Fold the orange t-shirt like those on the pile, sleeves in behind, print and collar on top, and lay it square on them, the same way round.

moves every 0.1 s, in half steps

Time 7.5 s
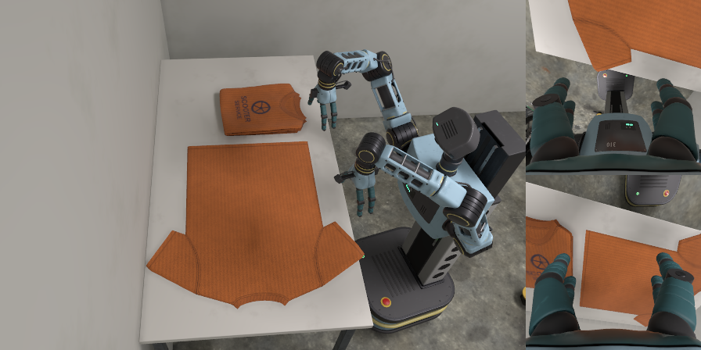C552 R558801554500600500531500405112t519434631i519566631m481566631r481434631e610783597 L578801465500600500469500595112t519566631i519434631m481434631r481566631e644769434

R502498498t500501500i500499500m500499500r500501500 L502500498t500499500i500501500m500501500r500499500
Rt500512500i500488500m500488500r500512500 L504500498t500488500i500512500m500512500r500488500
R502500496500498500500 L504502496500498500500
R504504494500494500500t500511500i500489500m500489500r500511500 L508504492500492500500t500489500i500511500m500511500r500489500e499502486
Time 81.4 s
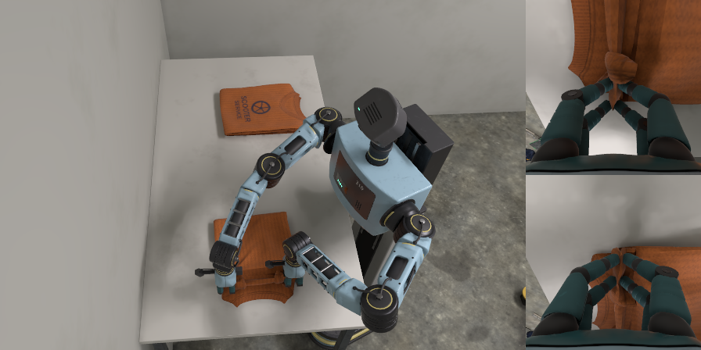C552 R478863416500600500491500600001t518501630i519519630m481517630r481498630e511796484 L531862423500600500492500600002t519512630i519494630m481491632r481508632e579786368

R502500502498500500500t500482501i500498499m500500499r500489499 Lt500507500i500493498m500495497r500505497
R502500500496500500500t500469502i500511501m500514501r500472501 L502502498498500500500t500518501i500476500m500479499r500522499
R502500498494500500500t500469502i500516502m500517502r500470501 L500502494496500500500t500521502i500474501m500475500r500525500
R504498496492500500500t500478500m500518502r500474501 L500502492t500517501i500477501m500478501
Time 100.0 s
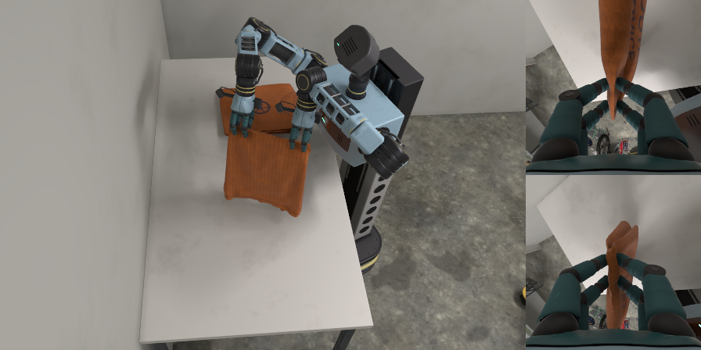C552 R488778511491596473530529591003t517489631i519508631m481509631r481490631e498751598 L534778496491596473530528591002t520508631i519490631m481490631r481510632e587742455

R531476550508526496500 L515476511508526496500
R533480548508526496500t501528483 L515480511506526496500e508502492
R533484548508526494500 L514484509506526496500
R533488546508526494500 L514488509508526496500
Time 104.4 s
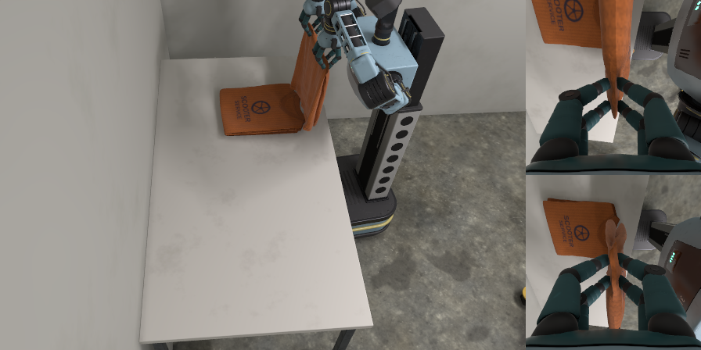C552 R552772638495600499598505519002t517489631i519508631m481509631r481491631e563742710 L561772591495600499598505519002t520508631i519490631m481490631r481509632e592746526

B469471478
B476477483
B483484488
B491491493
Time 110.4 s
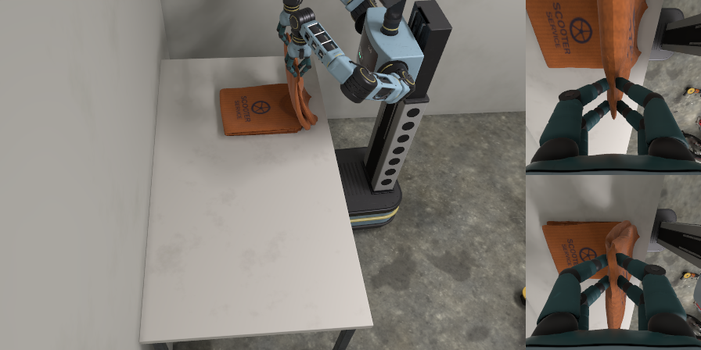C552 R531794649500600500599499513002t517490630i519508631m481509631r481491631e563751718 L537794602500600500599500513002t520508631i519490631m481491631r481509632e583758544

R464526498 L464528498
R466528496 L466528496
R466530496 L466528496
R466530498 L466528496
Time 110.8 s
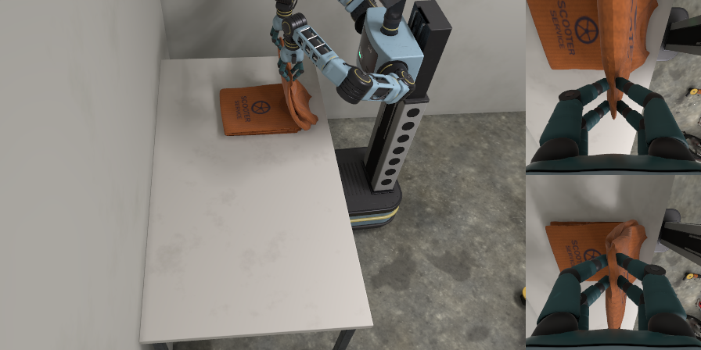C552 R525799649500600500599500513002t517490630i519508631m481509631r481491631e561753716 L532799602500600500599500513002t520508631i519490631m481491631r481509632e580760545

R464528498 L466528498e487510511
R464528498 L466530498e487510511
R466528496 L466528498
R466528496 L466528496
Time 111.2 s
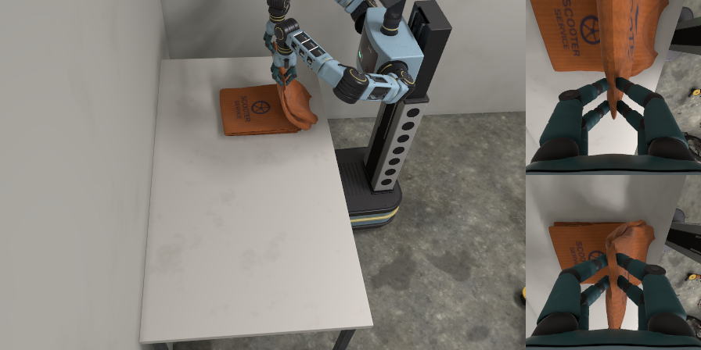C552 R519804648500600500599500513002t517490630i519508631m481509631r481491631e558756714 L525804601500600500599500513002t520508631i519490631m481491631r481509632e578762547

R466530496 L466528496
R466528498 L466530496
R466530498 L466530498
R466528498 L466530496
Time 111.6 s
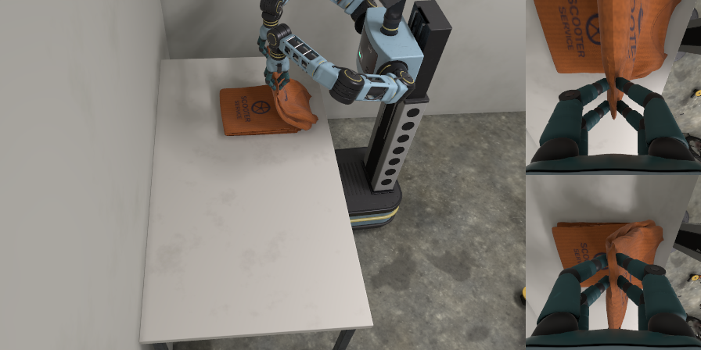C552 R512810647500600500599500513002t517490630i519508631m481509631r481491631e556759711 L518810600500600500599500513002t520508631i519490631m481491631r481509632e575764549

R466530498 L466528496
R468530496 L468530496
R468530496 L468530496
R468530496500500500500 L468532496500500500500
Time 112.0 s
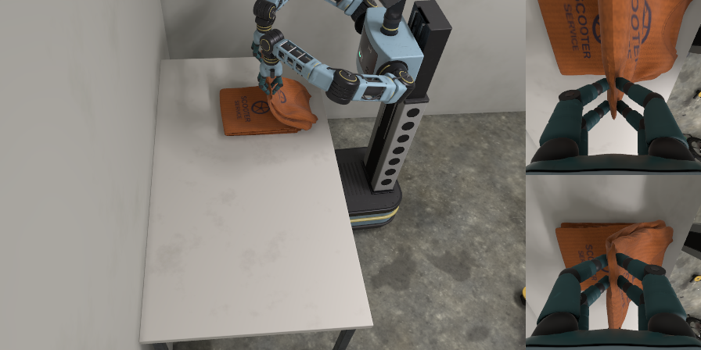C552 R506815647500600500599500513002t517490630i519508631m481509631r481491631e553762708 L512815599501600500599500513002t520508631i519490631m481491631r481509632e572767552

R468532496 L468530498
R468532498 L468532498
R470532498500500500500 L468532498502500498500
R470530498500500498500 L470532496
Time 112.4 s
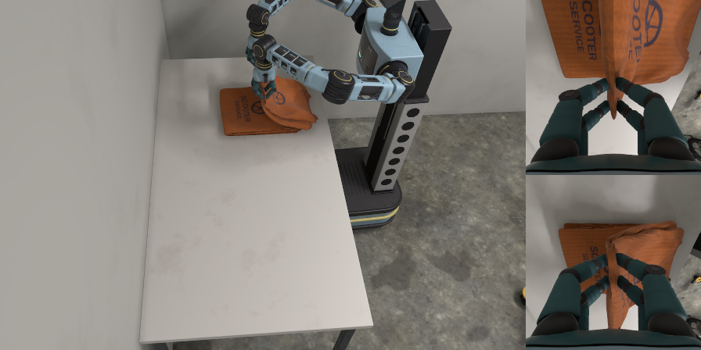C552 R500820646501600500599499513002t517490630i519508631m481509631r481491631e551765704 L507821599502600500599498513002t520508631i519490631m481491631r481509632e569771555

R472530496 L472530496500500498500
R474528497500500498500 L474528497
R478524499 L480524497500500498500
R484518499 L484518499
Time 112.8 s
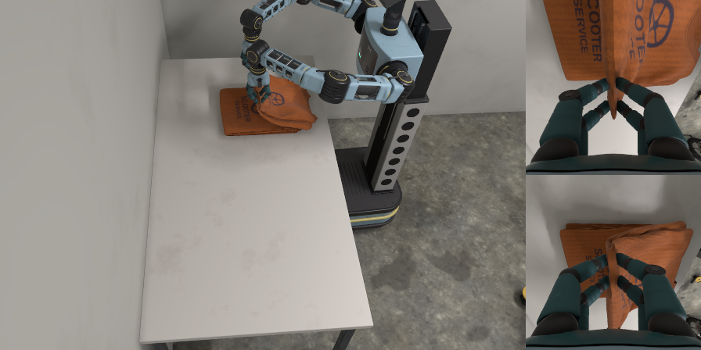C552 R496825646503600500599497513002t517490630i519508631m481509631r481491631e549769699 L502825598503600500599497514002t520508631i519490631m481491631r481509632e567774559

R490512499500500500500 L490512499
R494508500 L494508500
hold
hold
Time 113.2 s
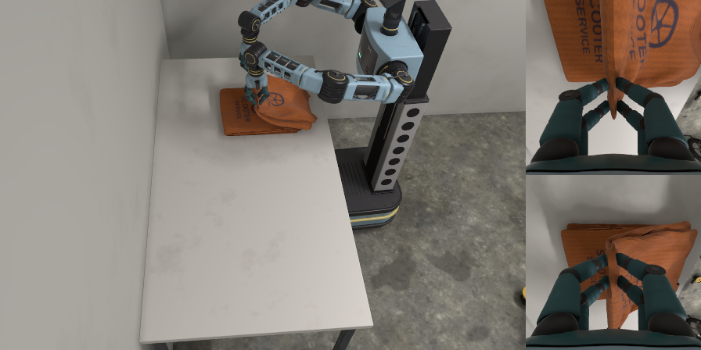C552 R494827645503600501599497514002t517490630i519508631m481509631r481491631e549771698 L500827598503600501599497514002t520508631i519490631m481491631r481509632e566775561

hold
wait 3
R506498500 L506498500 B501500500
R508498500 L508498500 B502500500
R510498501 L510498501 B504500500
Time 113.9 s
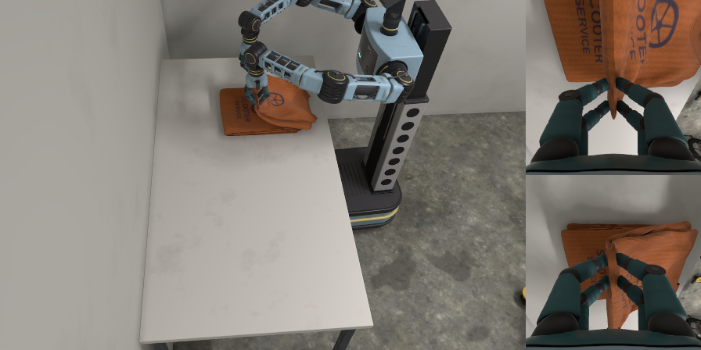C552 R494827645503600501599497513002t517490630i519508631m481509631r481491631e548771698 L501827598503600501599497513002t520508631i519490631m481491631r481509632e566775560

R512500501 L512498501 B505500500
R514500503 L514498501 B505500500
R518498503 L518498501 B506500500
R522496503 L522498503 B508500500
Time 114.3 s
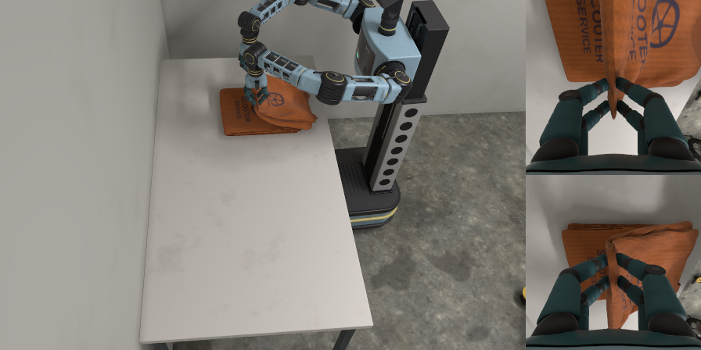C552 R494827645503600501599497514002t517490630i519508631m481509631r481491631e547770700 L500827598503600501599497513002t520508631i519490631m481491631r481509632e564775558

R524498503 L524498503 B509500500
R524500503 L524500503 B509500500
R528500504 L528500504 B510500500
R532498504 L532498502 B511500500
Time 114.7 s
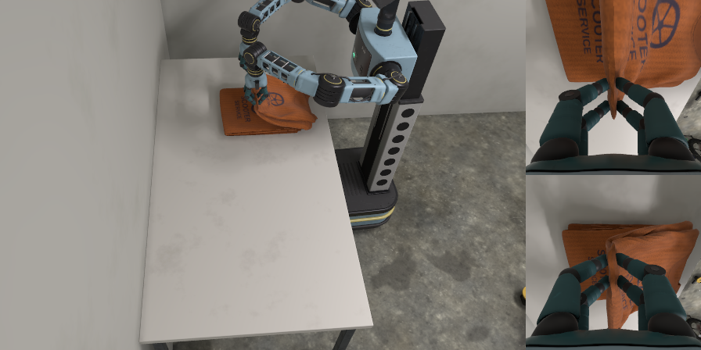C552 R494827645503600501599497513002t517490630i519508631m481509631r481491631e543769703 L500827598503600501599497513002t520508631i519490631m481491631r481509632e562774554

R534498504e507488514 L534498502e507490482 B512500500
R534498504 L534500504 B513500500
R536498504 L536498504 B514500500
R538498504 L538498504500502498500 B515500500
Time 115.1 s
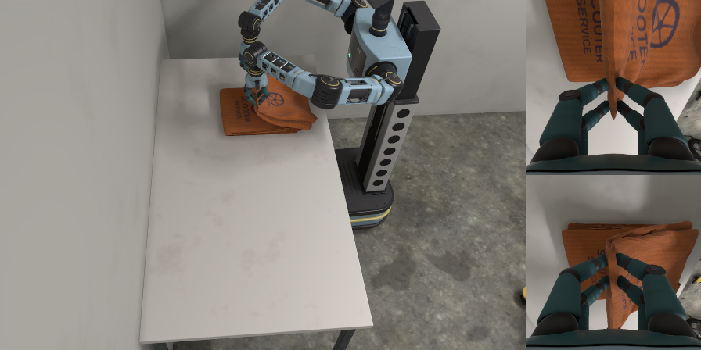C552 R494827645503600500599497514002t517490630i519508631m481509631r481491631e539767706 L500827598503600501599497513002t520508631i519490631m481491631r481509632e559772550

R540498504 L540498504 B515500500
R542500504 L542500504 B515500500
R542500506 L544498504 B516499500
R544498506 L544498504 B517499500
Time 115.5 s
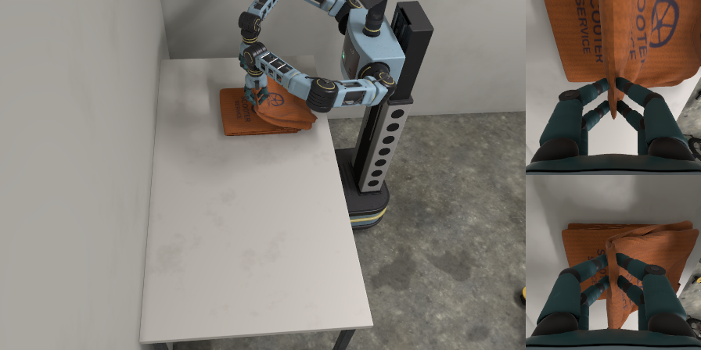C552 R494827645503600500599497513002t517490630i519508631m481509631r481491631e534765709 L500827598503600500599497513002t520508631i519490631m481491631r481509632e554772545

R544498506 L544498504 B517500500
R544500504 L544500506 B517500499
R546498505 L546498505 B517500499
R548498505 L548498505 B518500500
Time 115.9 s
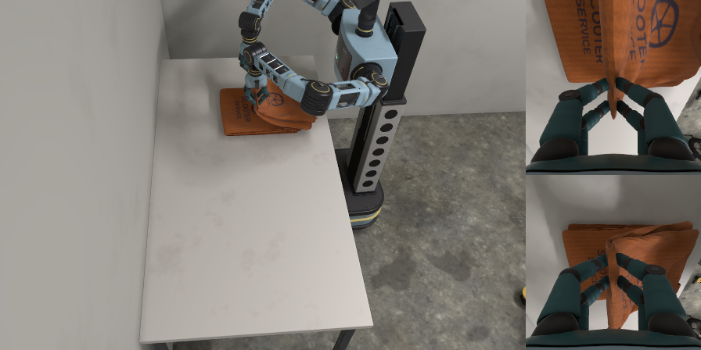C552 R494827645503600500599497513002t517490630i519508631m481509631r481491631e529764712 L500827598503600501599497513002t520508631i519490631m481491631r481509632e549771541

R548498507 L546498505 B518500500
R546500505 L546500505 B518500500
R546498505 L546500505e513492487 B518500500
R548498505 L548498505 B518500500
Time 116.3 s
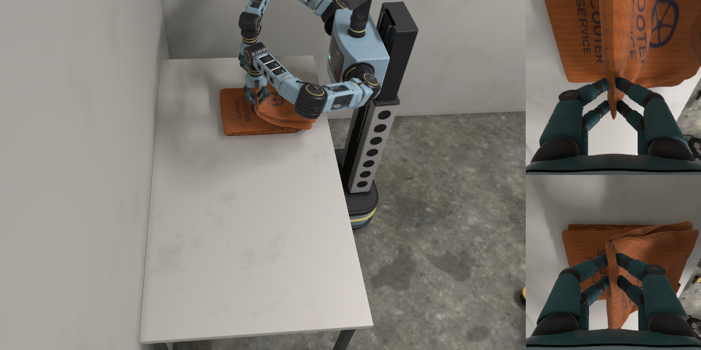C552 R494827645503600500599497513002t517490630i519508631m481509631r481491631e523763715 L500827598503600501599497513002t520508631i519490631m481491631r481509632e544770537

R548498505 L548498505 B517500500
R546498507 L548498507 B517500500
R546498505e511488511 L546498507 B517500500
R544498504 L544500504 B517500500
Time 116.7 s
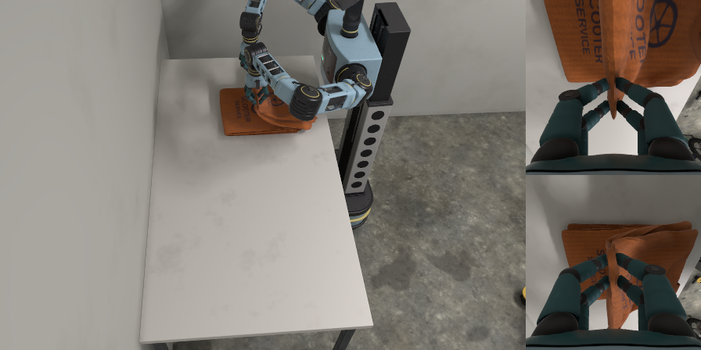C552 R494827645503600500599497513002t517490630i519508631m481509631r481491631e518761717 L501827598503600501599497513002t520508631i519490631m481491631r481509632e540769533

R542500504 L542500504 B516500500
R542500504 L542500504 B516500500
R542500506 L542498504 B515500500
R540498506 L540498504 B515500500
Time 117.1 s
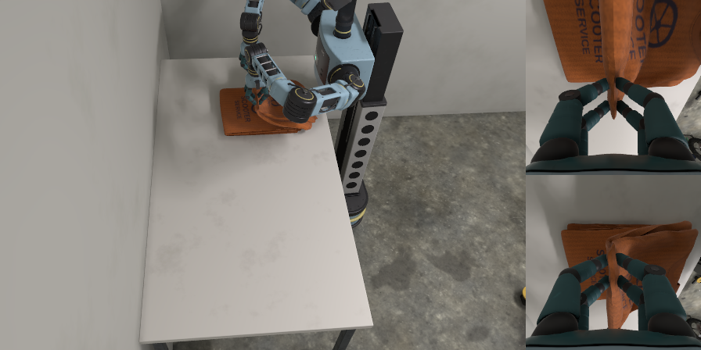C552 R494827645503600500599497513002t517490630i519508631m481509631r481491631e513760718 L501827598503600501599497513002t520508631i519490631m481491631r481509632e535769531

R538498504 L538498504 B514500500
R536498504 L536498504 B513500500
R532500504 L534500504 B512499500
R532498504 L532498504e506494496 B512499500
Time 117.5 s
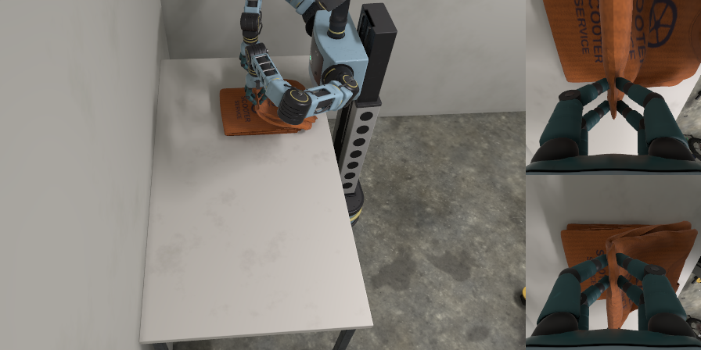C552 R495827646503600500599497513002t517490630i519508631m481509631r481491631e509759719 L501827598503600501599497513002t520508631i519490631m481491631r481509632e531769529

R530498504 L530498504e506492496 B511500500
R526500503 L526500503 B510500500
R526500501 L526500501 B509500500
R524500501 L522500501 B508500500
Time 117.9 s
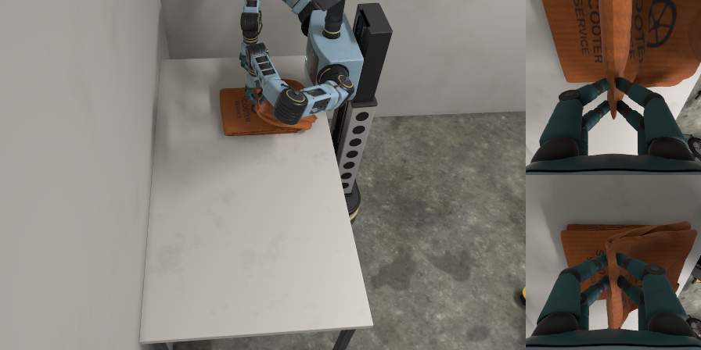C552 R495827646503600500599497513002t517490630i519508631m481509631r481491631e505759720 L501827598504600501599496513002t520508631i519490631m481490631r481509632e527768528

R520498503 L520498503 B507500500
R518498503 L518498503 B506500500
R514498503 L514498503 B505500500
R512500501 L512498501 B503500500
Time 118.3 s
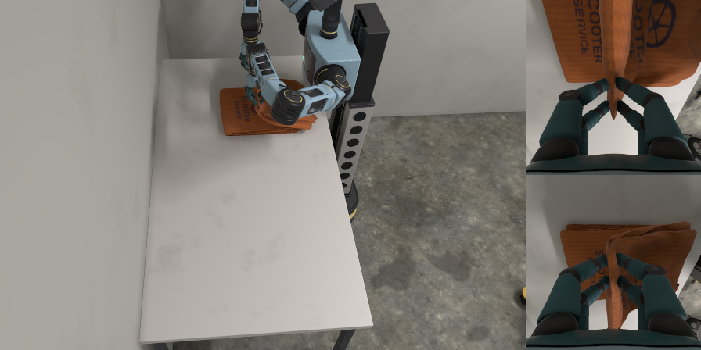C552 R495827646503600500599497513002t517490630i519508631m481509631r481491631e503758720 L501827599504600501599496513002t520508631i519490631m481490631r481509632e525767527

R510498501 L510500501 B502500500
hold
hold
R502500500
L502498500
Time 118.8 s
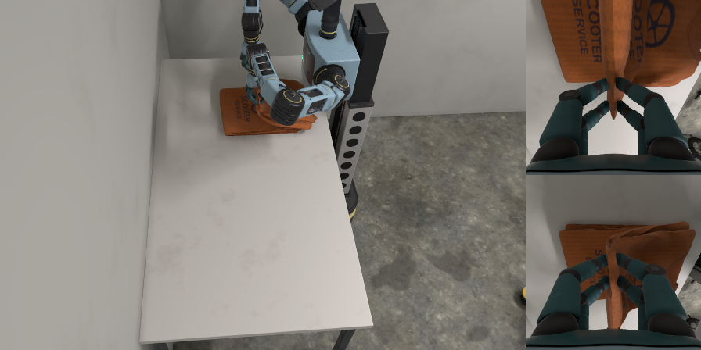C552 R496827646503600500599497513002t517490630i519508631m481509631r481491631e503758720 L502827599504600501599496513002t520508631i519490631m481490631r481509632e525767526

hold
hold
L502500500
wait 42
R500500500
R498502500 L500500500
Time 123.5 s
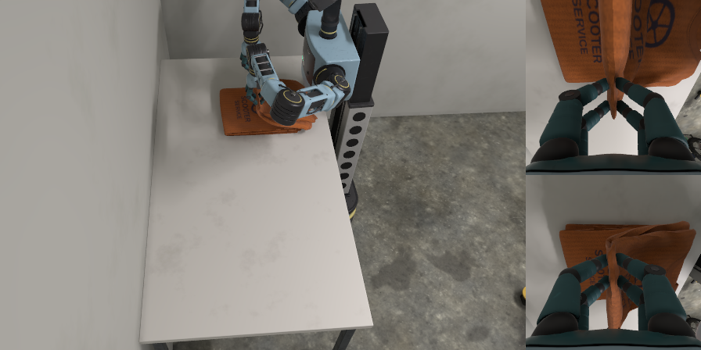C552 R495827646503600500599497513002t517490630i519508631m481509631r481491631e503758720 L502827599504600501599496513002t520508631i519490631m481491631r481510632e525768526

R496504500500500498500 L496502500500500498500
R492506500500500496500 L492506500
R488508499 L488510499500500496500
R484512499500500494500 L484512499500500494500
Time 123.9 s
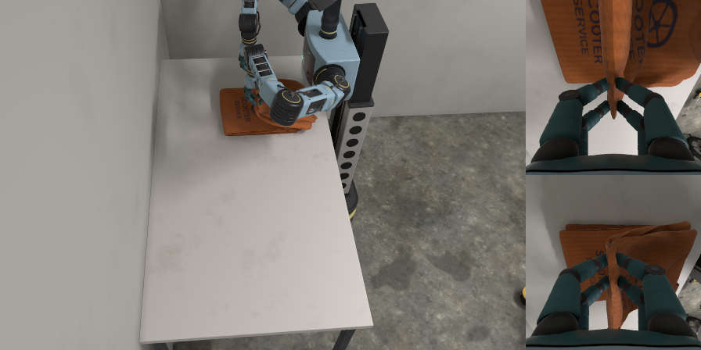C552 R494828646505600501599495514002t517490630i519508631m481509631r481491631e502759720 L500828598505600501599495513002t520508631i519490631m481491631r481510632e524768527

R480514499500502494500 L480514497500500494500
R478518499500502492500 L478516497500500492500
R474520499501500490500 L474520499503500490500
R472522498503500488500 L472522498503500488500
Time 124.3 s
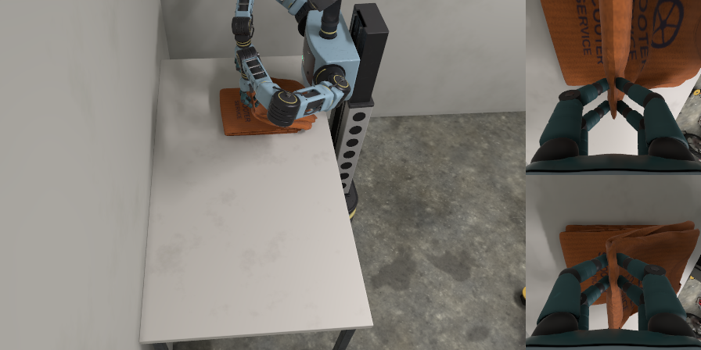C552 R490831645510600501599490513002t517490630i519508631m481509631r481491631e500762718 L497831598510599501599490513002t520508631i519490631m481491631r481510632e522770528

R468524498503500488500 L470524498503500488500
R468524498503500488500 L468524496501500488500
R470524498501500486500 L470526496501500488500
R470524498501500486500 L470526496501500486500
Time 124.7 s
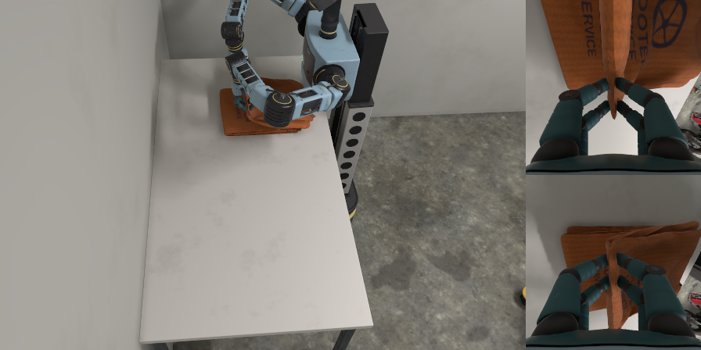C552 R484835645519598503597481513002t517490630i519508631m481509632r481491631e497765715 L491835597519598502597481513001t520508631i519490631m481491631r481510632e519774530

R470526496501500486500 L470526496503500486500
R470526496501500486500 L470526498503500486500
R472526496501500486500 L470524496503500486500
R472526496501500486500 L472524496503500486500
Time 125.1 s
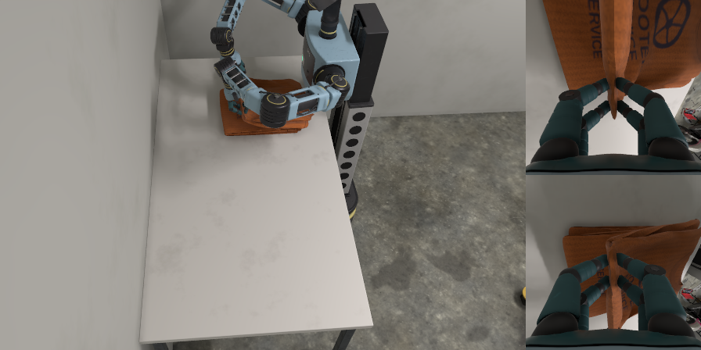C552 R479840644528596504595472513002t517490630i519508631m481509632r481491631e493769711 L485840597527596504595472513001t520508631i519491631m481491631r481510632e516777533

R472526498503502486500 L472526496503500484500
R472526496503502484500 L472526498501502484500
R472526498503500484500 L474526497501502484500
R474526497501500482500 L474526499501500484500
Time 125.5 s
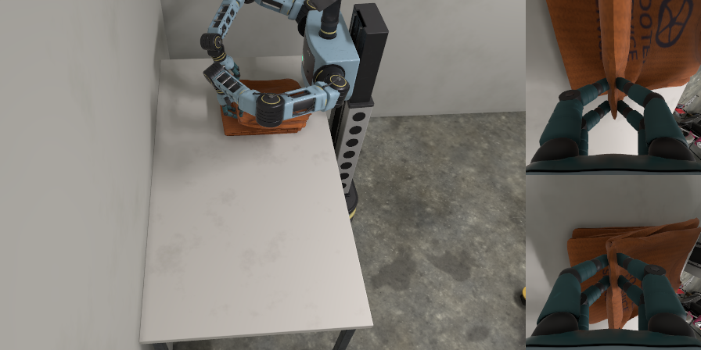C552 R474844643537593505592463512002t517490630i519508631m481510632r481491631e490774707 L481844596537593505592463512001t520508631i519491631m481491630r481510632e512781537

R474526497501500482500 L474528497503500482500
R476526497501500482500 L474528497503500482500
R476528499503500482500 L476528497503500482500
R478528499503500482500 L478528497503500482500
